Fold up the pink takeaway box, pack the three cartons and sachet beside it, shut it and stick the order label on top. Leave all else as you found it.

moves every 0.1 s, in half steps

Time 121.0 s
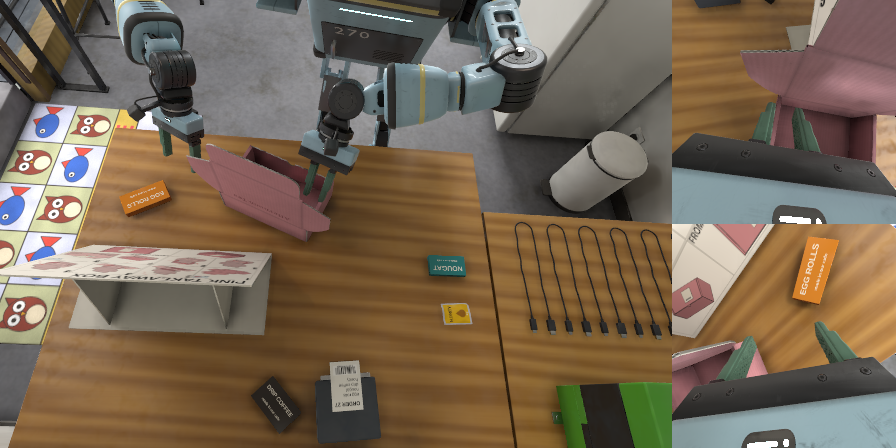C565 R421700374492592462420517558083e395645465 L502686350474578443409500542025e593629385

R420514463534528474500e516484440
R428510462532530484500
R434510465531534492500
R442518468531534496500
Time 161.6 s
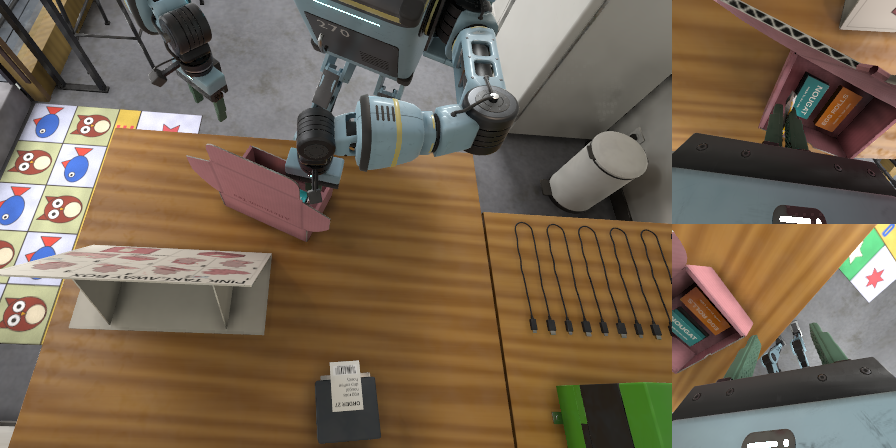C565 R440686405500600500423500564069e396631468 L499694358500600500403500525006e576637366

L429534529500530500500e432516509
L462530515500516502500e463516505
L487512504500506502500
hold
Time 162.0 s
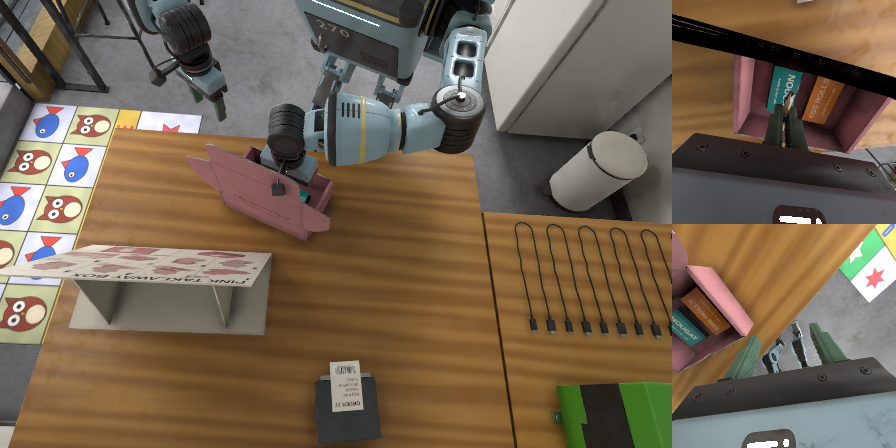C565 R440686405500600500423500564069e396631468 L489699362500600500408500540006e566639367

hold
hold
hold
hold
L502498498
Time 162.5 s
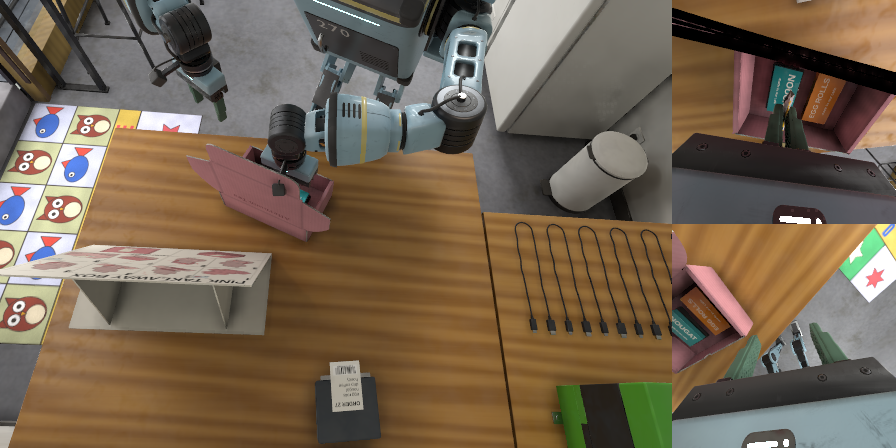C565 R440686405500600500423500564069e396631468 L489699362500600500408500540006e566639367

hold
hold
hold
L500540500
L500576500500502500500
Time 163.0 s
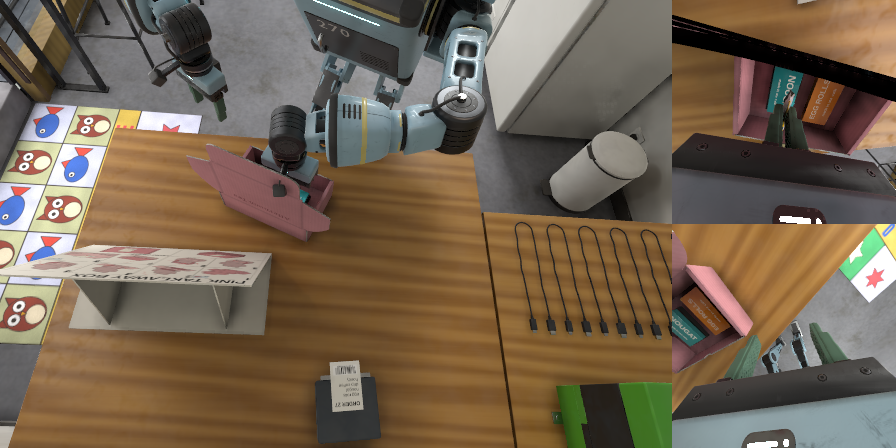C565 R440686405500600500423500564069e396631468 L489702362500600500408500539006e567641367

L500580498
L500560498500502500540
L500532500500502500540
L500510500498500500540
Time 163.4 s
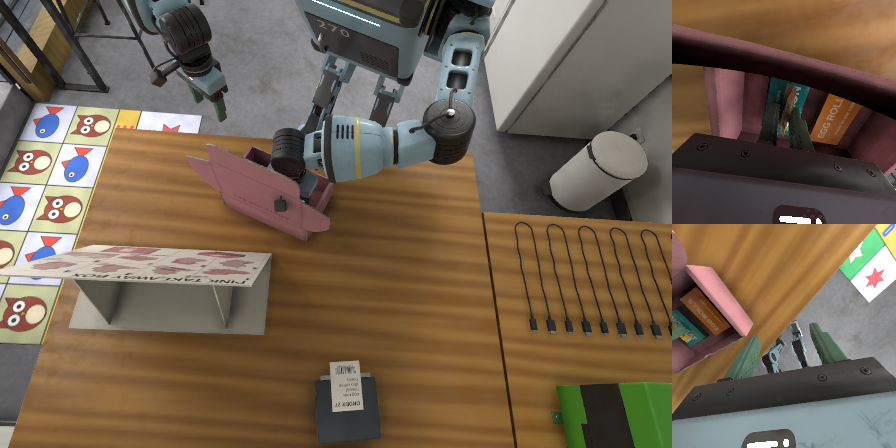C565 R440686405500600500423500564069e396631468 L489716362500600501409500541023e566648367

L500500500498500500540
L500500500500500500527
hold
hold
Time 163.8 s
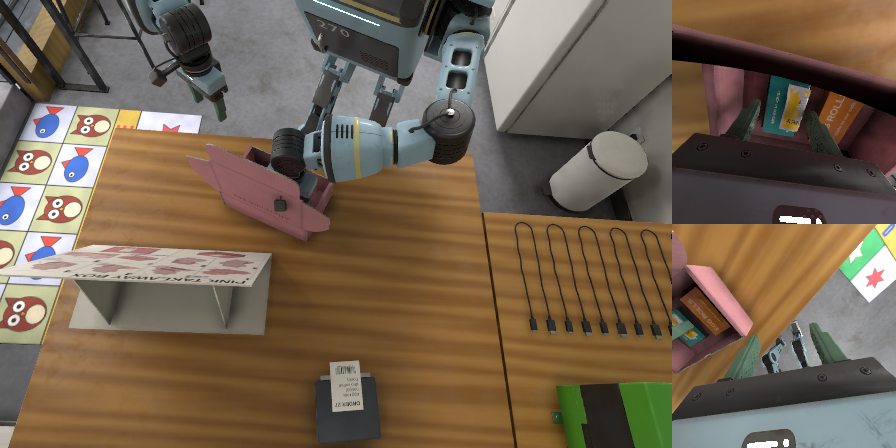C565 R440686405500600500423500564069e396631468 L489716362500600500409500541064e566648367

hold
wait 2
R481502473492486499497 L502466500502498500481
R461502444482472496500 L506430503502496502500
R448502424473458494500 L513404506505492505500e527448498
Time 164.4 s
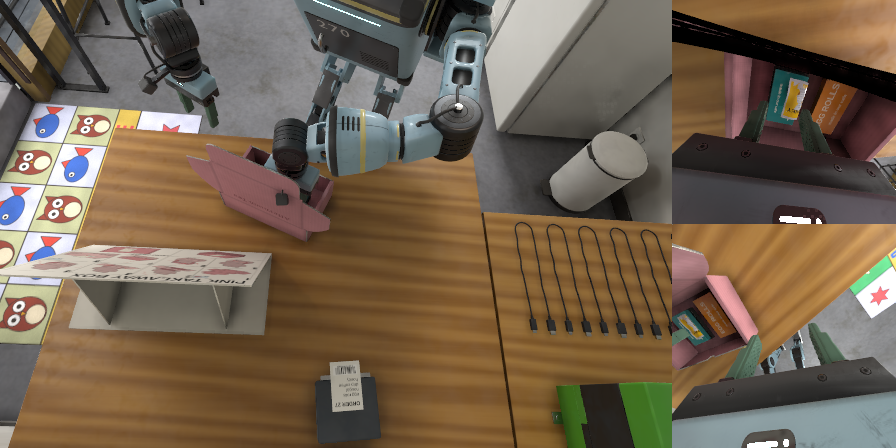C565 R435686397503600491415507552066e395633468 L490706362499600501408498539045e567644367

R445500414464450495500 L525394511509484507500
R449500414458446494500 L539390513516474512500
R458500422456446494500 L552398515524466515500
R466494427454448494500 L554408507530458518500
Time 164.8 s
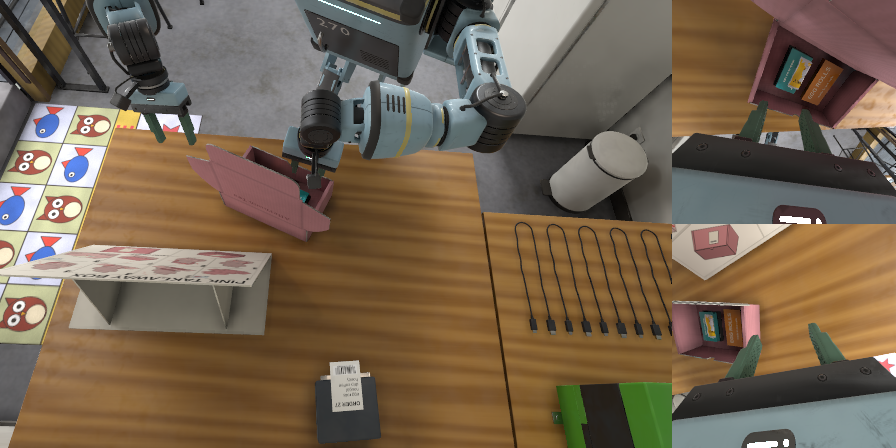C565 R424686379516592464403521510066e393639471 L500682365487598513403485517045e581635366

R471492431452450494500 L551424499536454517500
R478494438452452495500 L541442483538452515500
R486492444452454495500 L529456468539452513500e554508505
R491492448454456496500 L516466454541452512500e534510503
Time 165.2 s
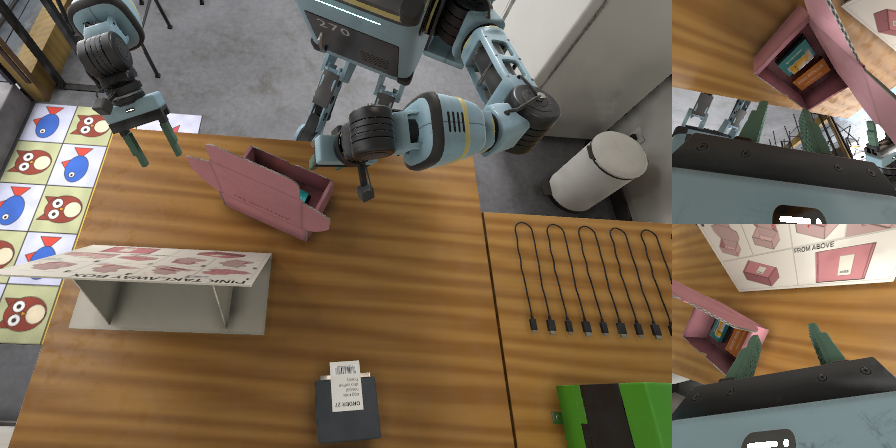C565 R419684366536574444408520468066e392648473 L508670360468589533406475475045e597635366

R497492451456458498500 L508472445541452512500e520514501
R505492452456462500500e509536481 L500478437539452511500
R512498455458466500500e514538474 L499486433539452509500
R518502456466472501500 L499488433539454511500
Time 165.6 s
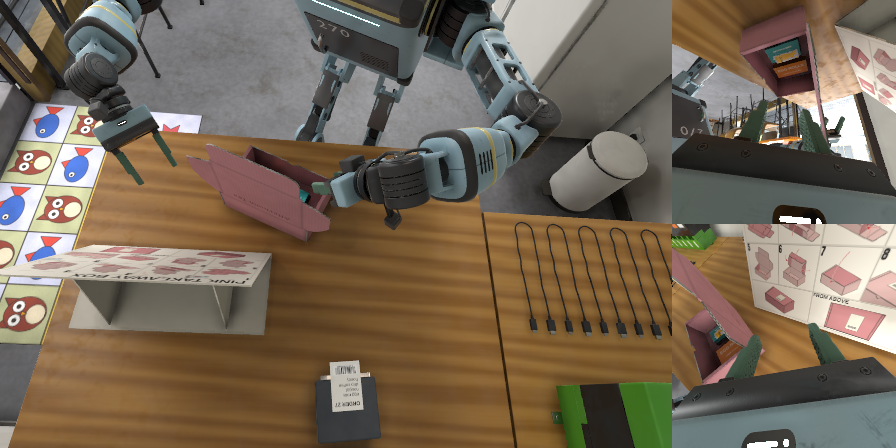C565 R420683356553554435421505439066e394657469 L508665346447573542425482436045e600639366

R522516461478482501500 L501494436539454513500
R516510474488492500500 L504496444536454515500
L504498456532456515500
L500504472524464513500
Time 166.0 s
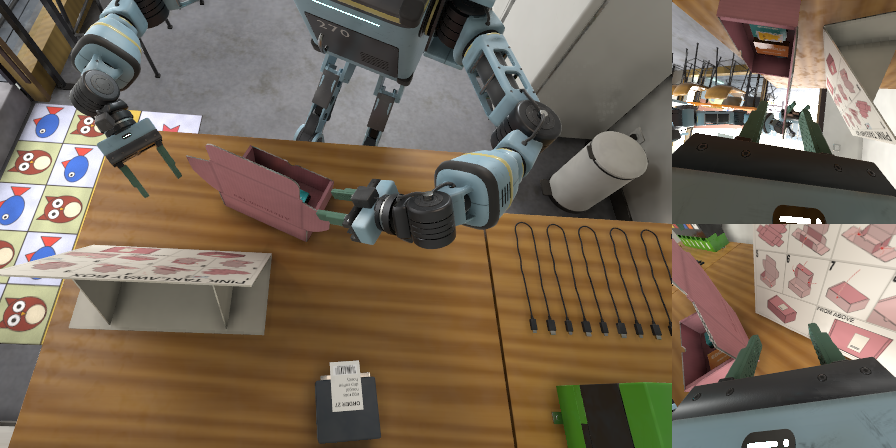C565 R423685351557550434424500435066e397662464 L508664335426555538452496412045e603645367

L492510487517476510500
R500502500 L493508495509488507500
hold
hold
hold
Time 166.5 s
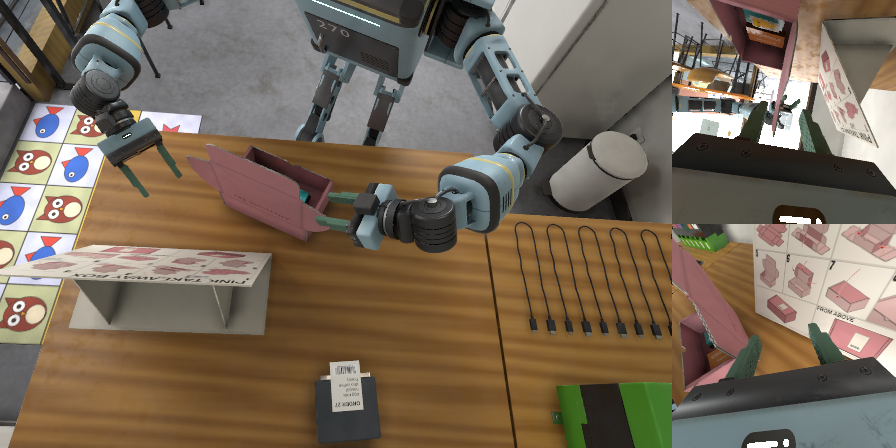C565 R423685351556550434424500435066e397662464 L507665334421550535459500409045e606648367

hold
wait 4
L478514513
L456528524500500500483
R500500500 L446536529
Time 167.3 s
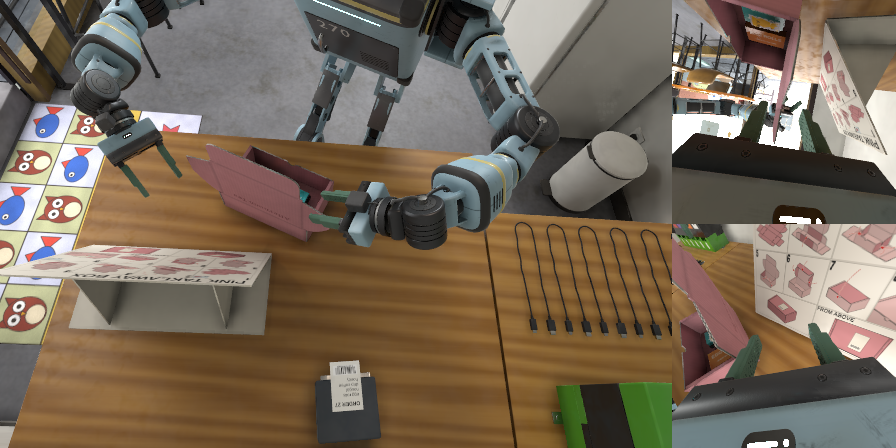C565 R423685351556550434424500435066e397662464 L503668336421550535459500409043e605650367

L444536527
L448534523
L457528520
L474514511
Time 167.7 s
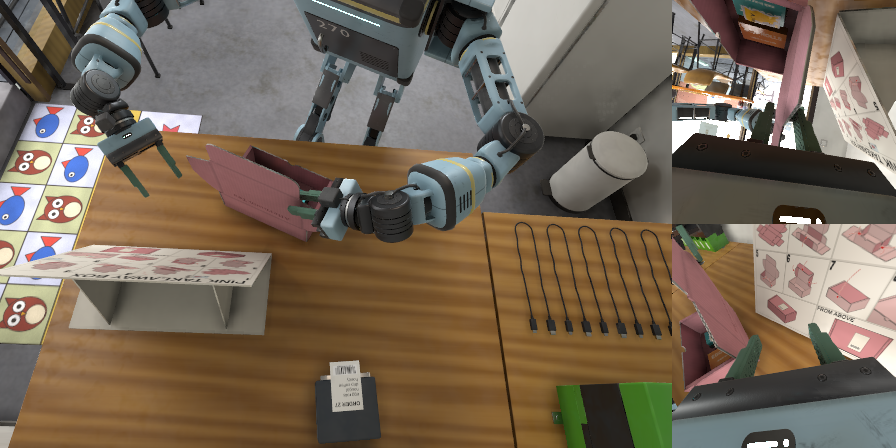C565 R423685351556550434424500435066e397662464 L491676342421550536459500409028e599653366

hold
hold
L502500500500500500472
hold
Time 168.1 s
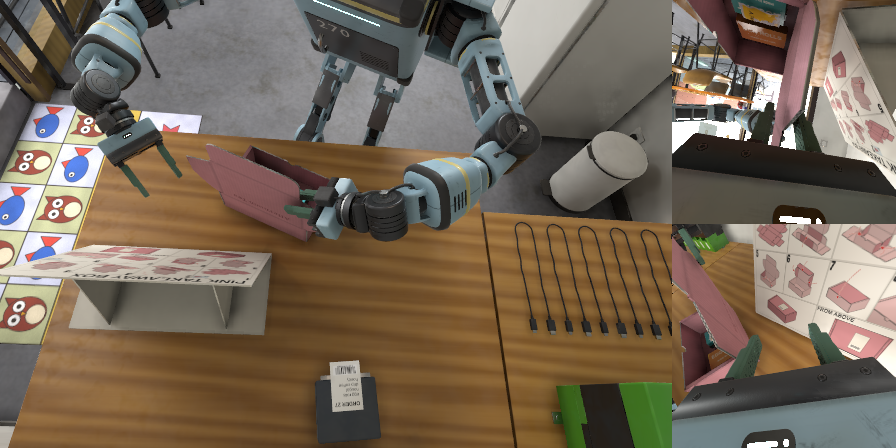C565 R423685351556550434424500435066e397662464 L490676342421550535459500409027e598653366

hold
hold
hold
hold
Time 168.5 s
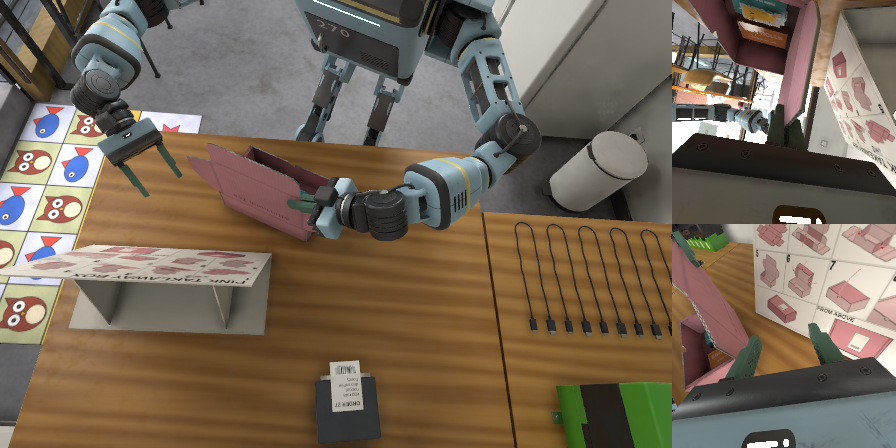C565 R423685351556550434424500435066e397662464 L491676342421550536459500409003e598653366

R522500515500498500500
R542500532
R546500545
R544500546500496500500
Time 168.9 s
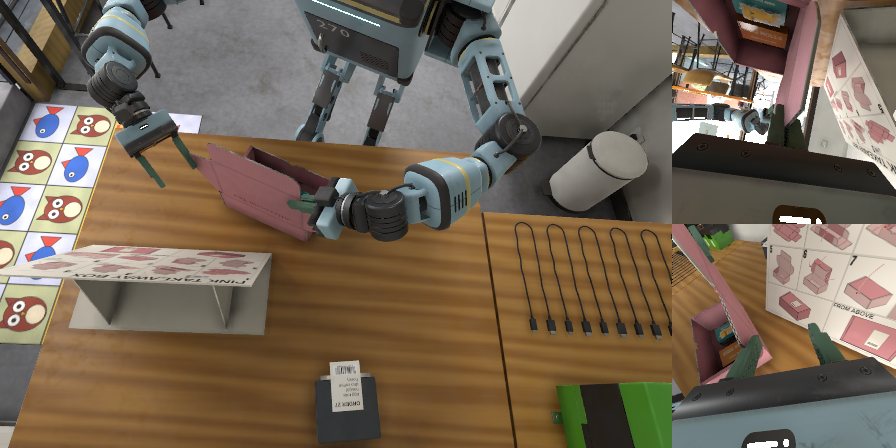C565 R431685358557550435425500434066e394662470 L491676342421550536459500409003e598653366

R552500533502476500500e500500502
R562500517502456500500e517506462
R570500502500448498500e531510436
R572500490500450498500
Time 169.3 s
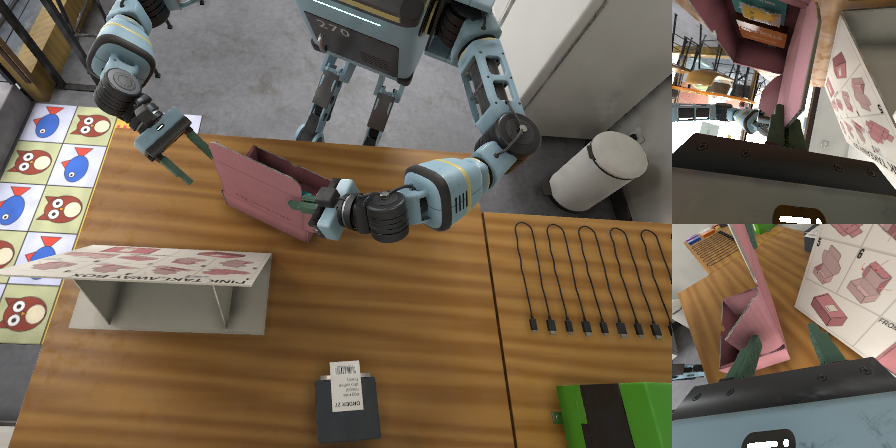C565 R444685362574550455448500414066e397663464 L491676342421550536458500409003e598653366

R567500481500466500500 L494500501
R562498478500482500466
R538498485
L498500502500498500500
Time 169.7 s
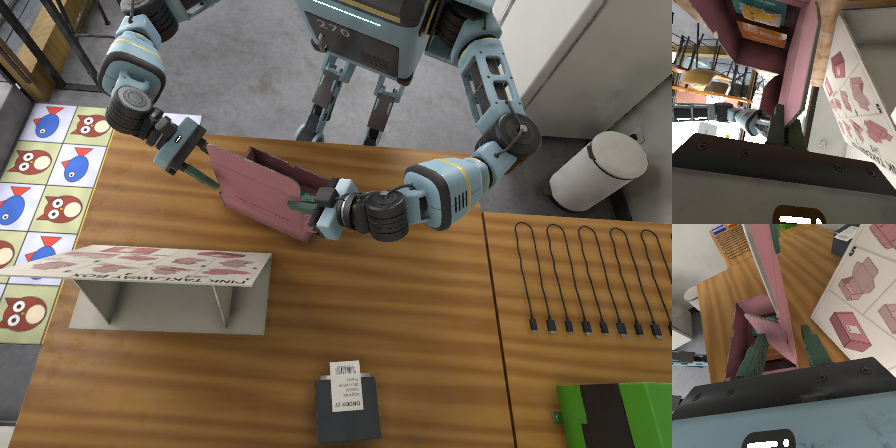C565 R454685358579550465460500408040e403664454 L491676342421550535460500409003e598653366

R501500496 L497500504
hold
hold
R503500496
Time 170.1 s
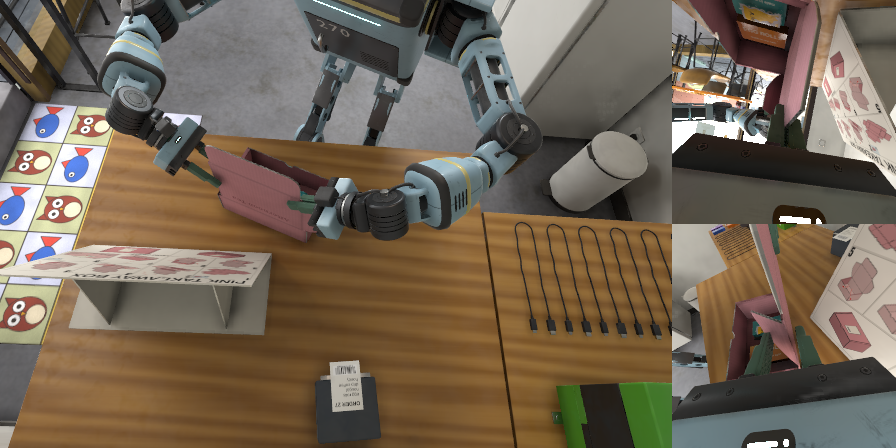C565 R454685358579550465460500409032e403664453 L490676342420550534460500408003e599653366

R522500489
R541500483500500500468 L500500502500502500524
R534500488
hold
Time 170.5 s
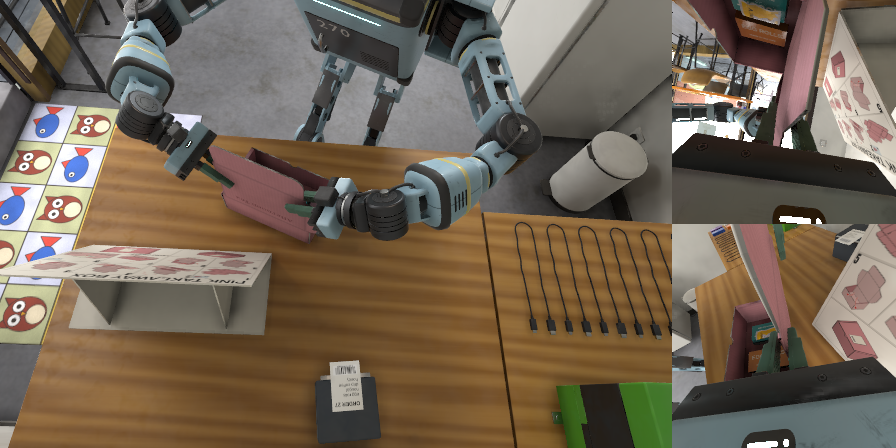C565 R459685355579550465460500408009e406665450 L491676342421550535460500408027e599653366

hold
L504498499
R500500498 L528484488
L554466475500500500540e530478504
